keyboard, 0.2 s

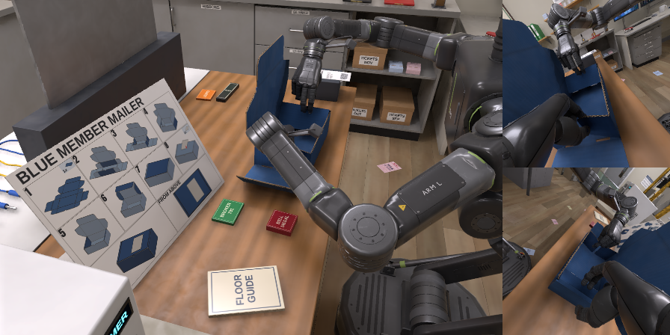R 176 548 1065, 1 100 4, -36 4 -93, 37, tips 15 21 124, 24 73 125, 6 73 125, -10 40 66, -22 39 59. L 104 593 850, 24 95 19, -10 22 -97, 0, tips 10 -46 123, 17 -56 126, 7 -45 62, -11 -42 55, -22 -42 51. Base. Camera 637, 0 59 81, 100 0 0

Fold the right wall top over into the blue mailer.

R> d1 f13 w2 x4
